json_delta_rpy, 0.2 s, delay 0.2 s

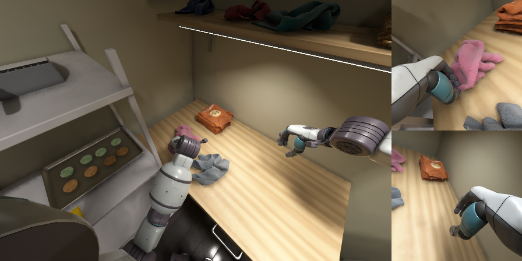R 566 -315 1014, -1 0 -100, 97 23 -1, 40, tips 22 28 153, 30 88 155, 6 89 155. L 543 196 843, 2 4 -100, -64 -77 -4, 2, tips 23 -50 150, 29 -72 153, 6 -73 152. Base. Head 12 48. Camera 150 16 1508, 66 14 -74, 21 -98 0

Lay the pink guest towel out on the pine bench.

{"right": {"grip": 0.33}, "left": {"position": {"x": 1.0, "y": 1.5, "z": 0.3}, "grip": 0.00, "thumb": {"thumb_x": 0.2, "thumb_y": -2.1, "thumb_z": -0.8}, "index": {"index_x": 0.3, "index_y": 2.1, "index_z": 0.1}, "middle": {"middle_x": 0.5, "middle_y": 1.1, "middle_z": -0.2}}}
